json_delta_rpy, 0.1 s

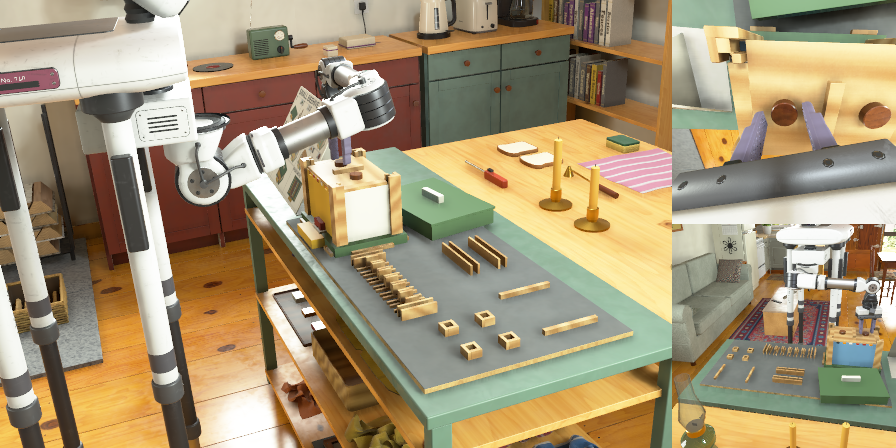R 592 391 196, 1 1 -100, 38 -92 0, 44. Base. Camera 236 -1453 807, 16 91 -39, 98 -21 -7

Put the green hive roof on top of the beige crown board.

{"arm": {"position": {"x": 8.3, "y": -0.8, "z": 12.6}, "rotation": {"roll": 0.0, "pitch": 0.0, "yaw": 2.9}, "grip": 0.37}}
